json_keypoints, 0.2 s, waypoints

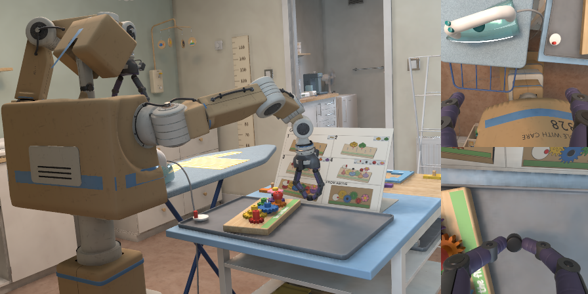R 530 -451 73, 13 -2 -99, -14 -99 0, 17, tips 0 -17 145, 0 16 146. L 276 69 413, 0 0 -100, 0 -100 0, 126, tips 0 75 146, 0 -74 147. Base. Camera -915 -992 489, 85 51 -15, 51 -86 -7
{"right": {"points": [515.2, -448.0, 191.9, 532.9, -432.4, 72.8, 527.8, -468.8, 73.0], "thumb": [0.0, -17.3, 145.4], "index": [0.0, 16.0, 146.0]}, "left": {"points": [275.7, 68.9, 532.9, 275.9, -3.9, 412.8, 275.9, 142.2, 413.1], "thumb": [0.0, 74.6, 146.0], "index": [0.0, -74.0, 146.6]}, "base": [0.0, 0.0, 0.000]}

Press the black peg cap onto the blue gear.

{"right": {"points": [460.7, -388.7, 223.5, 476.6, -380.0, 104.3, 473.4, -402.2, 104.4], "thumb": [0.0, -9.0, 142.2], "index": [0.0, 2.5, 140.9]}, "left": {"points": [275.8, 69.2, 532.9, 275.7, -3.7, 412.9, 275.7, 142.4, 413.0]}, "base": [0.6, 0.4, 0.001]}
